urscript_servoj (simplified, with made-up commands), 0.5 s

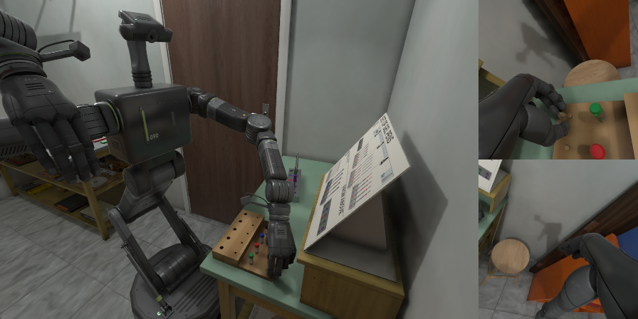R joints 110 80 -64 118 -89 98 -143, 370 -363 436, 0 0 -100, 100 0 0, 96, tips 15 -12 123, 21 106 124, 4 106 125, -13 107 122, -28 104 102. L joints 77 9 -102 54 99 -31 -11, 582 -49 27, -6 -9 -99, -62 78 -3, 17, tips 15 -31 124, 23 -63 125, 6 -62 125, -10 -41 66, -21 -39 59. Torso joints 296. Base. Camera 797 -464 589, -56 72 -42, 79 61 -2
right: servoj([1.9184, 1.3877, -1.1090, 2.0535, -1.5616, 1.7154, -2.4885])
right: rq_move(0)
right: set_thumb([0.015, -0.012, 0.123])
right: set_index([0.021, 0.106, 0.124])
right: set_middle([0.004, 0.106, 0.125])
right: set_ring([-0.013, 0.107, 0.122])
right: set_little([-0.028, 0.104, 0.102])
left: servoj([1.3413, 0.1598, -1.7850, 0.9505, 1.7325, -0.5489, -0.1931])
left: rq_move(211)
left: set_thumb([0.015, -0.031, 0.124])
left: set_index([0.023, -0.063, 0.125])
left: set_middle([0.006, -0.062, 0.125])
left: set_ring([-0.010, -0.041, 0.066])
left: set_little([-0.021, -0.039, 0.059])
set_torso([0.296])
set_base([0.000, 0.000, 0.0000])

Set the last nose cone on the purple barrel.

left: servoj([1.3391, 0.1591, -1.7845, 0.9492, 1.7327, -0.5471, -0.1951])
left: rq_move(247)
left: set_thumb([0.015, -0.038, 0.124])
left: set_index([0.023, -0.057, 0.125])
left: set_middle([0.006, -0.054, 0.125])
set_base([0.000, 0.000, -0.0001])
